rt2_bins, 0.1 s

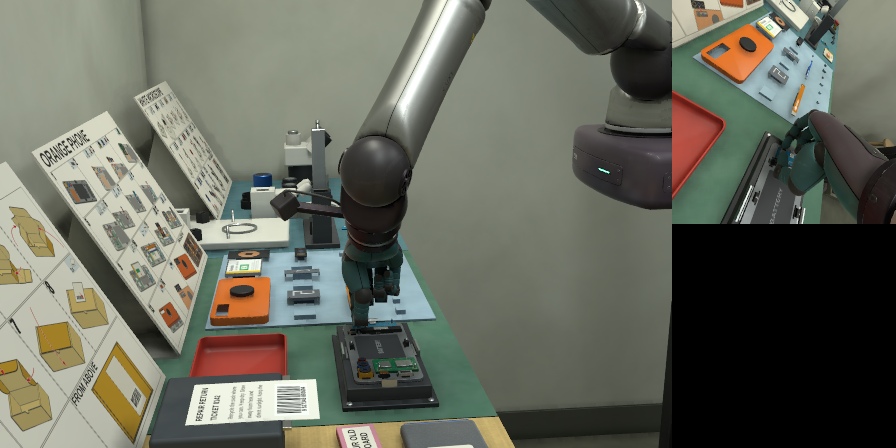R 515 219 26, 1 10 -99, -4 -99 -10, 1, tips 18 34 106, 19 56 108, 7 44 64, -10 42 56, -22 42 51. Base. Camera 589 1148 406, -5 -97 -25, -100 6 -2

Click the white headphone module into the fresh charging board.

0 128 128 126 128 128 128 254 128 128 128 128 128 128 128 128 128 128 128 128 128 128 128 128 128 128
